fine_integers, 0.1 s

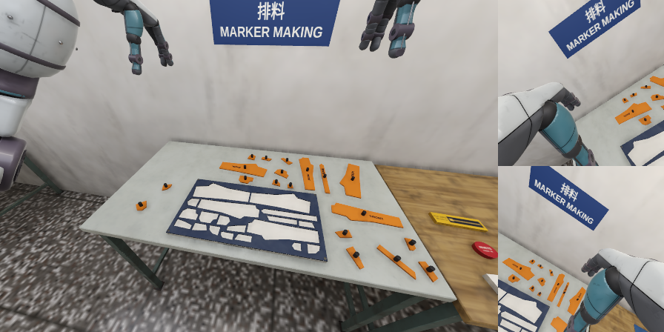R 683 -155 578, 0 0 -100, 100 0 0, 119, tips 21 -14 152, 30 130 154, 6 130 155. L 731 407 520, 0 0 -100, -100 0 0, 119, tips 22 14 152, 30 -130 154, 6 -130 154. Base. Camera 223 19 603, 76 15 -63, 20 -98 0
68264,-15539,57777,-22186,-22173,27,11900,2126,-1359,15190,2995,12957,15361,573,13025,15452,73116,40745,51970,22180,-22158,10,11900,2151,1370,15189,2992,-12965,15358,582,-13015,15448,0,0,0

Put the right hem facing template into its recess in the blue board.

67949,-15716,57954,-22192,-22180,-27,11900,2125,-1353,15192,2996,12954,15362,572,13023,15453,72810,40546,52248,22201,-22183,21,11900,2151,1370,15189,2992,-12965,15358,582,-13015,15448,2778,1966,164
